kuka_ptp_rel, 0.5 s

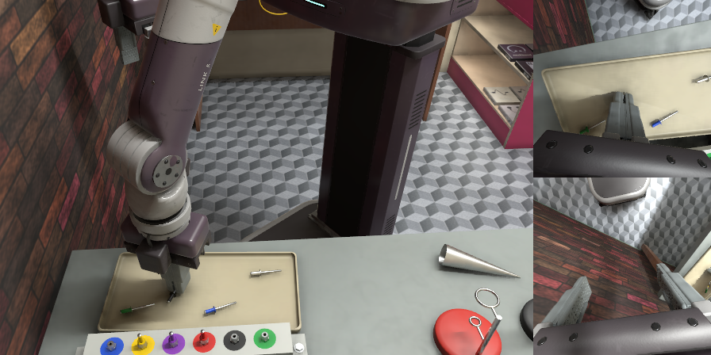R joints -23 21 31 94 0 33 23, 413 -38 196, 0 0 -100, 0 100 0, 94. L joints 5 82 -14 81 3 33 26, 535 222 20, -5 -3 -100, -55 84 0, 2. Torso joints 769. Camera 698 606 542, -49 -59 -65, -77 64 0

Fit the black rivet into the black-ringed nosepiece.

L: PTP_REL {A1 0.04, A2 -0.50, A3 0.00, A4 0.39, A5 -0.01, A6 0.12, A7 -0.03}
L: GRIP(0.0)
